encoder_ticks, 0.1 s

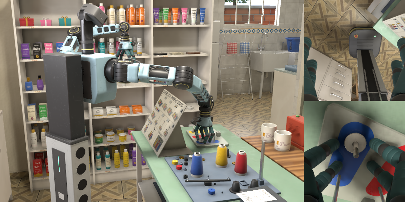R joints 86 61 -120 75 98 -57 -58, 484 -435 34, 0 0 -100, 33 94 0, 39, tips 19 -28 131, 19 28 131, -19 26 131, -19 -26 131. L joints 129 34 -107 89 -59 97 -38, 472 146 417, 0 0 -100, 0 -100 0, 112, tips 19 66 131, 19 -66 131, -19 -66 131, -19 66 131. Torso joints 733. Base. Camera -1008 -1306 672, 75 62 -24, 64 -77 -1
3029,2739,681,2901,3160,1396,1384,39,19,-28,131,19,28,131,-19,26,131,-19,-26,131,3513,2437,834,3056,1379,3153,1612,112,19,66,131,19,-66,131,-19,-66,131,-19,66,131,733,0,0,2048

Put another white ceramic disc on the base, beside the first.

3081,2783,690,2956,3138,1343,1426,40,19,-29,131,19,28,131,-19,28,131,-19,-28,131,3514,2438,834,3058,1379,3153,1613,112,19,66,131,19,-66,131,-19,-66,131,-19,66,131,733,0,0,2048
